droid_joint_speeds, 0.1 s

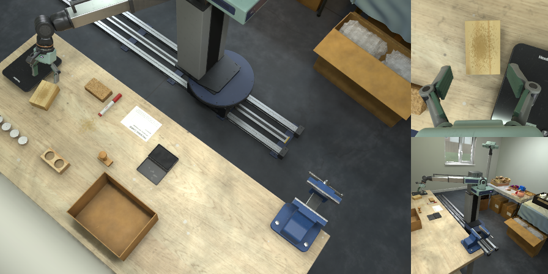R joints 116 89 217 217 23 -68 -52, -308 -909 978, 17 -48 -86, -94 -35 1, 86. Torso joints 708. Camera 725 -1216 2418, -22 34 -91, 77 64 5

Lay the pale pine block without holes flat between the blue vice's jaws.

[0.01, -0.01, 0.008, 0.008, 0.01, 0.00, -0.02, 0.10, 0.000]
